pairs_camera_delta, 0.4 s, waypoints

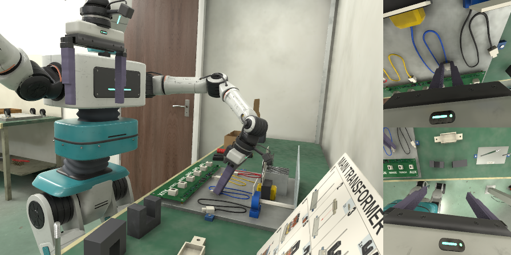R -226 -68 626, -4 99 15, -53 10 -84, 128. L 96 216 918, -42 85 31, -44 11 -89, 20. Base. Camera 364, 4 -99 -15

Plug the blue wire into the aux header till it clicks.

L: position x=-27 y=-68 z=-22 rotation rx=-19.9 ry=+14.2 rz=-5.4 grip=-20 | base forward=+0 left=+0 turn_left=+0.0
